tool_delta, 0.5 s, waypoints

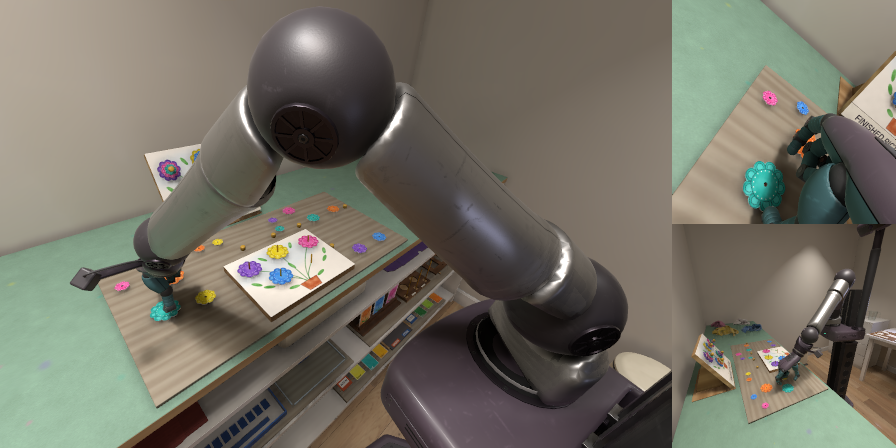R -311 492 422, 1 100 0, -68 1 73, 39, tips 15 10 115, 15 84 115, 6 44 74, -10 41 66, -22 39 59. Base. Camera 542, 5 56 83, 100 -9 0

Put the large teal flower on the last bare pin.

R499500532501500500503t500498502i500502503m500500500r500500499l500500500 B500500500
